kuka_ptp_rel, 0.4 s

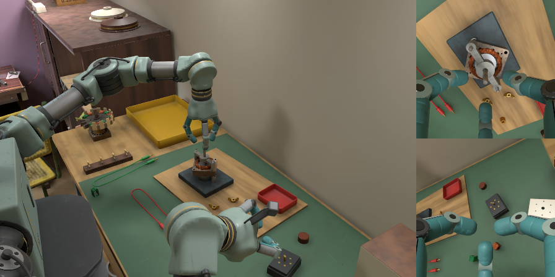R joints 56 57 -21 128 -142 104 -29, 519 -270 228, 71 34 -62, -33 -61 -72, 24, tips 0 -20 133, 17 10 132, -17 10 132. L joints 108 28 -102 65 -112 114 12, 609 224 164, 0 0 -100, 97 24 0, 47, tips 0 32 147, 28 -16 146, -27 -16 147. Torso joints 257. Base. Camera 201 -777 804, 34 79 -51, 91 -41 -4

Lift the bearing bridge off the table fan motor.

R: GRIP(24.1)
L: PTP_REL {A1 -2.83, A2 0.94, A3 0.74, A4 2.08, A5 -0.59, A6 -2.88, A7 2.70}
L: GRIP(47.7)
